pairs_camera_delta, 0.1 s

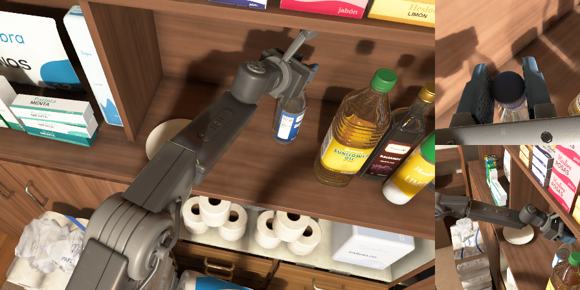R 180 -162 690, 67 -28 68, 68 60 -42, 30. Camera 705, 1 -58 -82

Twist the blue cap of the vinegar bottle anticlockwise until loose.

position x=+0 y=+6 z=+9 rotation rx=-0.8 ry=-5.6 rz=-7.1 grip=-30
